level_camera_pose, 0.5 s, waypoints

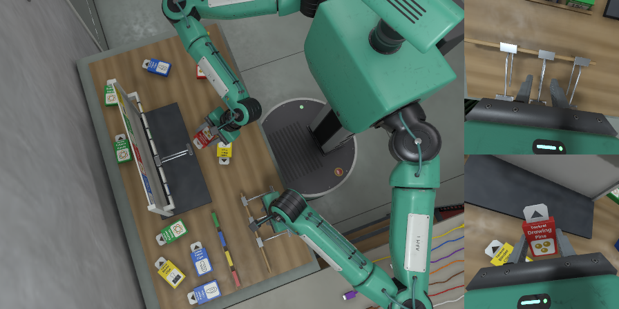R -81 1078 325, -63 77 -13, -61 -38 69, 51. L 123 1087 61, -16 98 -6, -35 0 94, 34. Base. Camera 2051, 1 97 24, 100 -1 0
R480769331437577487439462569051 L531772265484598494465500594034 B500500500

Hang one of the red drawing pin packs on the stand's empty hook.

R481762320411534469463487592047
